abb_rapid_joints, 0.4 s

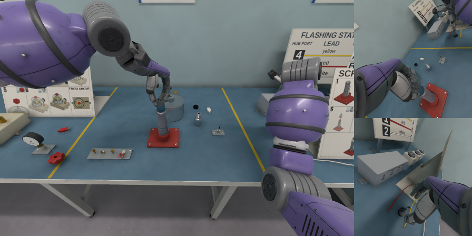R joints 80 10 12 88 -38 -112 44, 575 -414 86, 0 0 -100, 17 -99 0, 54, tips 15 13 124, 24 81 125, 6 81 125, -10 40 66. L joints 131 40 -83 103 79 -68 31, 569 55 186, 0 0 -100, -82 58 0, 20, tips 16 -27 124, 24 -63 125, 7 -62 125, -10 -42 56. Torso joints 307. Base. Head 0 40. Camera 203 0 417, 77 0 -64, 0 -100 0
T_ROB_R: MoveAbsJ [80.0,9.7,11.6,88.2,-37.7,-111.9,43.7], vmax, fine, tool0;
T_ROB_R: g_MoveTo 53.7;
T_ROB_R: Set_thumb [15.1,12.5,124.4];
T_ROB_R: Set_index [23.6,81.1,125.4];
T_ROB_R: Set_middle [6.4,81.4,125.4];
T_ROB_R: Set_ring [-10.1,40.2,66.4];
T_ROB_L: MoveAbsJ [130.9,39.6,-82.5,102.8,79.4,-67.9,30.8], vmax, fine, tool0;
T_ROB_L: g_MoveTo 20.2;
T_ROB_L: Set_thumb [15.5,-27.3,124.2];
T_ROB_L: Set_index [24.0,-62.9,125.3];
T_ROB_L: Set_middle [6.5,-62.1,125.3];
T_ROB_L: Set_ring [-9.8,-42.3,55.8];
Set_torso [306.5];
Set_base [0.0,0.0,0.0];
Set_head [0.1,40.1];

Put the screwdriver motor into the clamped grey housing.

T_ROB_R: g_MoveTo 54.2;
T_ROB_R: Set_thumb [15.2,12.3,124.5];
T_ROB_R: Set_index [23.6,81.4,125.4];
T_ROB_R: Set_middle [6.4,81.7,125.4];
T_ROB_R: Set_ring [-10.0,40.1,65.7];
T_ROB_L: MoveAbsJ [128.1,40.0,-83.5,104.0,76.3,-65.9,31.9], vmax, fine, tool0;
T_ROB_L: g_MoveTo 5.3;
T_ROB_L: Set_thumb [16.9,-38.0,121.5];
T_ROB_L: Set_index [23.0,-57.0,123.5];
T_ROB_L: Set_middle [6.1,-57.6,123.4];
T_ROB_L: Set_ring [-9.8,-41.8,56.4];
Set_base [-0.2,-0.2,0.0];
Set_head [0.0,40.0];
